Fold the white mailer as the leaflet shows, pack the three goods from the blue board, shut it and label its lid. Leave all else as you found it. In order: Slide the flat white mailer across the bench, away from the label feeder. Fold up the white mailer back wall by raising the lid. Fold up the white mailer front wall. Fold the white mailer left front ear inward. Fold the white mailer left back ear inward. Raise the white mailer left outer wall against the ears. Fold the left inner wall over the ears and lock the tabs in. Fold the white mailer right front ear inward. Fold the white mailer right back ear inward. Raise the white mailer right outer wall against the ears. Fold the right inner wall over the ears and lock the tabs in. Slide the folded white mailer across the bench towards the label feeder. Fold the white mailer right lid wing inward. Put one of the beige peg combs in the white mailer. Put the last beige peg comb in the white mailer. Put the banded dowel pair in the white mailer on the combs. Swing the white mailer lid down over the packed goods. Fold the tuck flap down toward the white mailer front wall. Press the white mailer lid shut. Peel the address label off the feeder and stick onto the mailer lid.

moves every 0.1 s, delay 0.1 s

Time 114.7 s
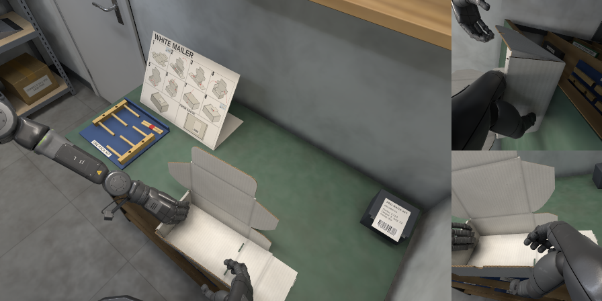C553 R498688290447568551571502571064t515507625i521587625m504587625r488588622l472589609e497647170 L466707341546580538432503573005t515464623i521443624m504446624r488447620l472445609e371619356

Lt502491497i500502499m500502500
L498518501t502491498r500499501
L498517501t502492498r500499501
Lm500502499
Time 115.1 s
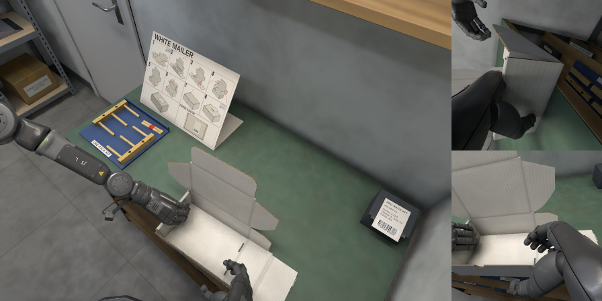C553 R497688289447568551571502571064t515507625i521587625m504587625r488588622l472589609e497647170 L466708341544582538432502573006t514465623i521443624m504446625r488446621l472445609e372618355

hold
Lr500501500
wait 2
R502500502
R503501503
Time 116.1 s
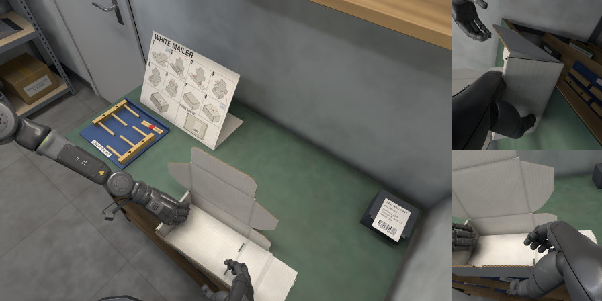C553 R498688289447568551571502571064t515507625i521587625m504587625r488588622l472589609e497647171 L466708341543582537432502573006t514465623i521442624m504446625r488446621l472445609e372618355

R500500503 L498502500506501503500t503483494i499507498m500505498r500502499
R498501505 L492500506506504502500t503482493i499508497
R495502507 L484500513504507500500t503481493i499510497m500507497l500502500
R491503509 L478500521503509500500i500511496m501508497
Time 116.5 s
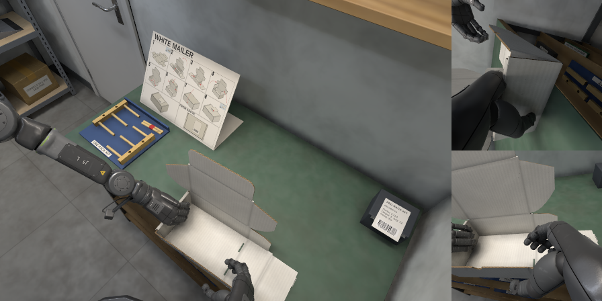C553 R498689290447568551571502571064t515507625i521587625m504587625r488588622l472589609e497647171 L466708341541582539434498575005t515463623i520442625m504445625r488448621l472445609e374614353

R490505510500500500500 L476501523502510499500
R491510509 L479503520501509499500i500512496m501508497l500501500
R494516506 L484505514500507500500t501481493l500501500e479515511
R497524503 L491509508
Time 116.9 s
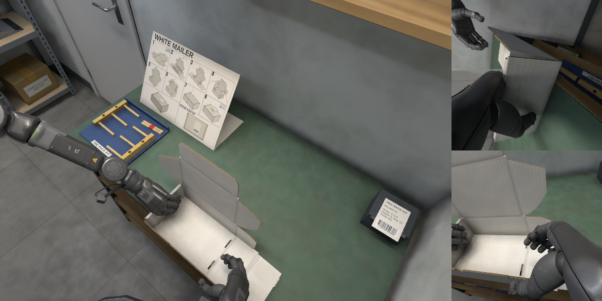C553 R495691294447568551571502571064t515507625i521587625m504587625r488588622l472589609e499650174 L458707349546582535443497582004t515463623i521442625m505446626r488448620l472447609e363618358

R499528500 L495512504
R499519500 L497512502
R499508501
hold
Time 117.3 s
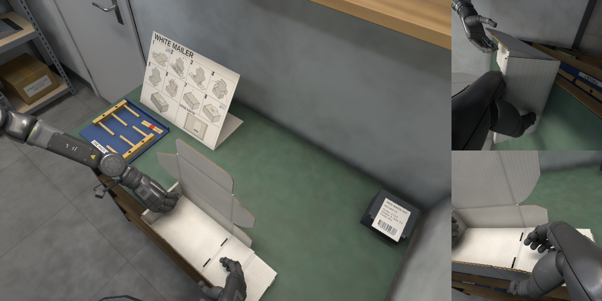C553 R495701294447568551571502571064t515507625i521587625m504587625r488588622l472589609e499653176 L456708350546582533445497584004t515463623i521442625m505446626r488448620l472448609e361620359

hold
hold
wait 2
R499499502
hold
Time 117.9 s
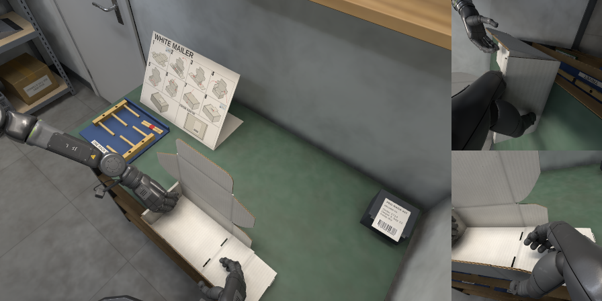C553 R495701294447568551571502571064t515507625i521587625m504587625r488588622l472589609e499653176 L456708350546583533445497584004t515463623i521442625m505446626r488448620l472448609e361620359

hold
R499500501
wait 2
R510500509500499500500
R519501517500498500500e507503516
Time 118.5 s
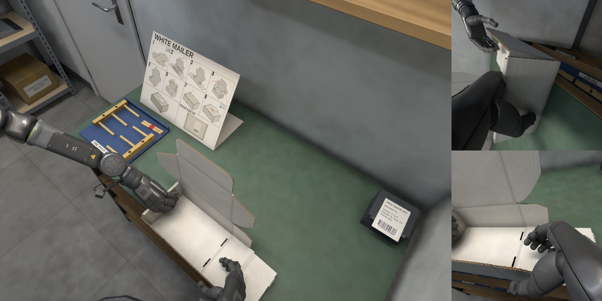C553 R494701294447568551571502571064t515507625i521587625m504587625r488588622l472589609e499653176 L456708350546583533445497584004t515463623i521442625m505446626r488448620l472448609e361620359

R521501524500498500500e509506523
R514501527500498499500e508510524
R503501527t499502500
R493500527t499504500
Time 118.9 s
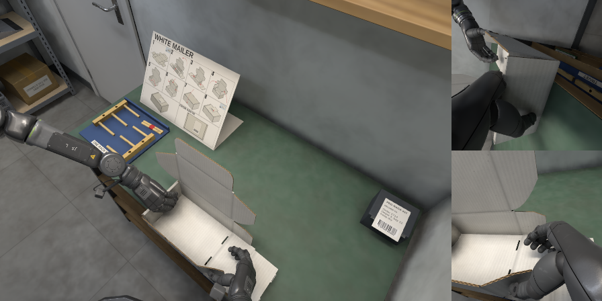C553 R501701303446568549568502573068t515504624i521587625m504587625r488588622l472589609e502656184 L456708350545583533445497583004t515464623i521443625m505447625r488448620l472448609e361620359

R484499525
R483500520500501500500t501504500 Lt502480492i499510496
R502500502500505500500t502504500
R526500484500508500500
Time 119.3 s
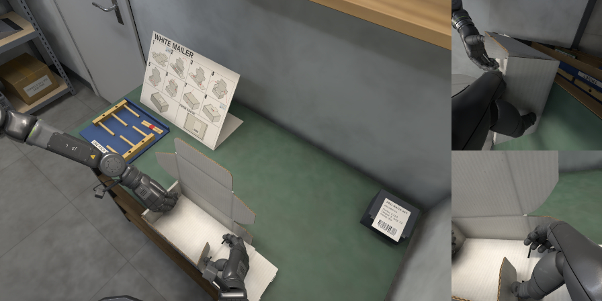C553 R496701311446568549569502573065t513507624i521587625m504587625r488588622l472589609e504660191 L456708351545583533445497583004t515464623i520442625m505447625r488448620l472448609e361619359

R544500474500509500500t502501500
R546500477500507500500t501499500
R542501493500500500500
R535501510499492500500t500498500
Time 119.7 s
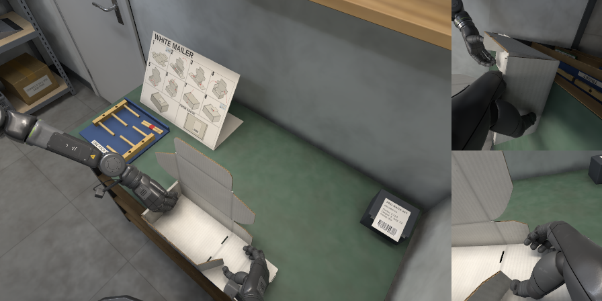C553 R513701302451568555576502565063t515508624i521587625m504587625r488588622l472589609e503657185 L456708351545583533445497583004t515464623i520442625m505447625r488448620l472448609e361620359

R522499521500486500500
R509499523500483500500
R499499520500481499500
R493499516500481499500
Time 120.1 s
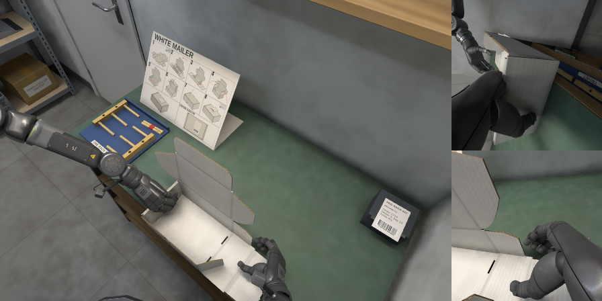C553 R520702309441568544562502579065t515507624i521587625m504587625r488588622l472589609e504662195 L456708351546583533445497584004t515464623i520442625m505447625r488448620l472448609e361620359

R488499507500483500500
R484500499500486500500e501501508
R480500491500490500500
R477499487
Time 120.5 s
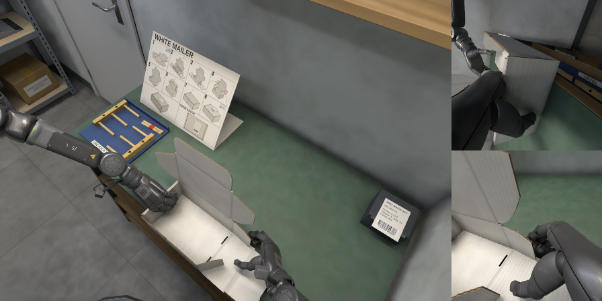C553 R515701310433568530543502590065t515507624i521587625m504587625r488588622l472589609e505665203 L456708351546583533445497584004t515464623i520442625m505447625r488448620l472448609e361620359

R473500489500502500500
R472500494500508500500
R476500500499513500500i501498500
R481500503499517500500
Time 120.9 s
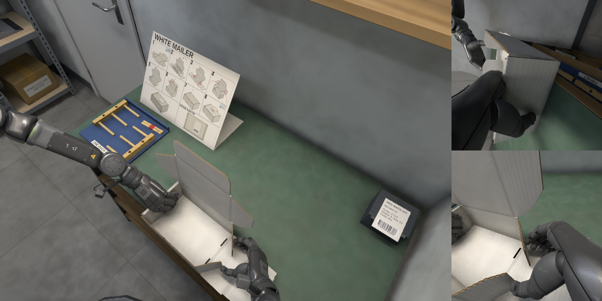C553 R505702306435568534547502588066t515507624i521589625m504587625r488588622l472589609e504663195 L456708350546583533446497584004t515463623i520442625m505446626r488448620l472448609e361620359

R485500505500519500500i501497500
R486500505501518500500
R490498504501511500500
Ri500498501
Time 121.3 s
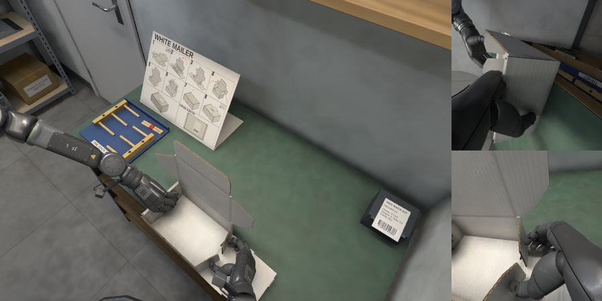C553 R500702308445568548567502574065t515507624i521587625m504587625r488588622l472589609e504659189 L456708350546583533446497584004t515463623i520442625m505446626r488448620l472448609e361620359

Ri500497501
hold
hold
R490500510499500501500t501494501i501504500m500505500r500505500l501502500
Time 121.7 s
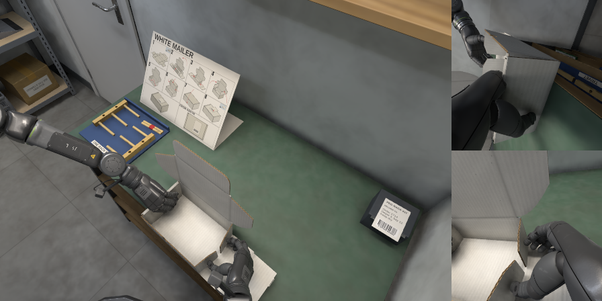C553 R500701308446568549568501573065t515506624i521587626m504587625r488588622l472589609e504658189 L456708350546583533446497584004t515463623i520442625m505446626r488448620l472448609e361620359

R481500517498500501500t501487500i501511500m500511500r500510500l501507498
R479500519498499501500t502483499i501518499m500515500r500515500l500511496e504503518
R483500516t502479495i501519497m500515500r500514500l499512494e503502514
R486500513t503481494i500515496l499508496
